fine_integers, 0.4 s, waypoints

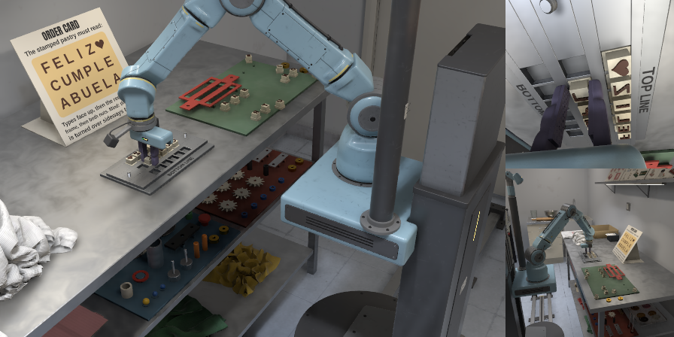R 519 296 882, 0 0 -100, 100 0 0, 23. Base. Camera -457 1304 1739, 46 -70 -55, -84 -54 -1
51868,29570,88183,22258,22155,43,2294,0,0,0

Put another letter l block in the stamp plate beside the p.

52020,29568,89086,22257,22159,42,2300,8,-9,-1
